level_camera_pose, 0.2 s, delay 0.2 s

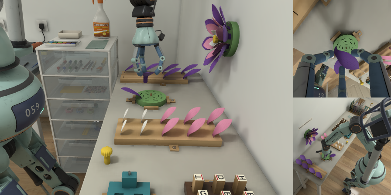R 8 260 746, 7 98 -19, 30 -20 -93, 51, tips 0 -32 146, 30 17 146, -29 17 146. Base. Camera 365, 1 44 90, 100 -3 0
R502565436507598481530480407051t500500500i500500500m500500500 B500500500

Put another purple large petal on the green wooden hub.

R501566418495598481473480406049t500501500i499500499m501499500
